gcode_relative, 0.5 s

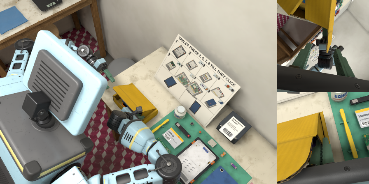R 494 -96 98, 67 0 -74, -2 -100 -1, 2. L 467 124 174, 1 -96 -28, 53 -23 82, 50. Base. Camera 146 -500 1261, 32 39 -86, 77 -64 0

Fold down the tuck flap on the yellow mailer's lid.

T1 G91 G1 X0.0 Y0.0 Z0.0 A0.0 B0.0 C0.0 S0.2
T2 G91 G1 X2.2 Y-44.5 Z9.8 A-13.5 B9.0 C-1.0 S50.3
